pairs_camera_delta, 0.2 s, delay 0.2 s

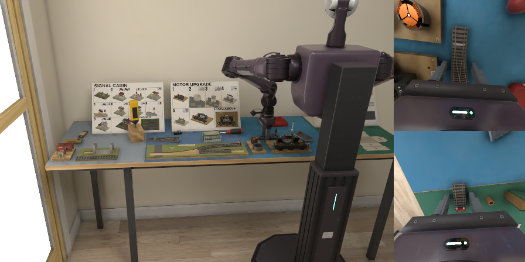R 776 61 1834, -1 92 40, -8 -39 92, 47. L 394 26 1902, -1 92 39, -13 -39 91, 59. Base. Camera 792, 1 -92 -40

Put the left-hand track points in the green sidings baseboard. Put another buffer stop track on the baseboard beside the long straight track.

R: position x=+0 y=+1 z=+1 rotation rx=+0.1 ry=-0.1 rz=+0.1 grip=-40 | L: position x=+0 y=+2 z=+1 rotation rx=+0.0 ry=+0.0 rz=+0.1 grip=-40 | base forward=+0 left=+0 turn_left=+0.0
